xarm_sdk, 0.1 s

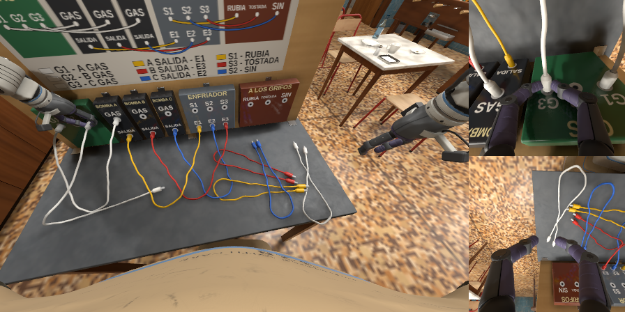R 342 -367 241, 20 3 -98, -17 99 0, 27, tips 0 -22 146, 0 22 146. L 520 538 171, 34 4 -94, -11 99 0, 9, tips 0 13 145, 0 -13 145. Base. Head 0 54. Camera 87 -1 567, 59 0 -81, 0 -100 0
right.set_servo_cartesian([342.3, -366.5, 241.3, -179.9, 12.0, -170.3])
right.set_gripper_position(182)
right.move_thumb(0.0, -22.1, 145.9)
right.move_index(0.0, 21.5, 146.5)
left.set_servo_cartesian([520.0, 538.4, 171.0, -179.9, 20.1, -173.4])
left.set_gripper_position(63)
left.move_thumb(0.0, 13.3, 144.7)
left.move_index(0.0, -12.7, 145.2)
base.move(0.0, 0.0, 0.0)
head.move(-0.1, 54.1)

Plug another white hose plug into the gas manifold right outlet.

right.set_servo_cartesian([343.1, -366.4, 241.1, -179.9, 11.8, -170.3])
right.set_gripper_position(183)
right.move_thumb(0.0, -22.3, 146.0)
right.move_index(0.0, 21.8, 146.1)
left.set_servo_cartesian([532.5, 538.8, 172.0, -179.9, 20.9, -173.5])
left.set_gripper_position(0)
left.move_thumb(0.0, -14.0, 129.1)
left.move_index(0.0, 26.3, 119.3)
base.move(0.2, 0.0, 0.0)
head.move(-0.1, 54.0)
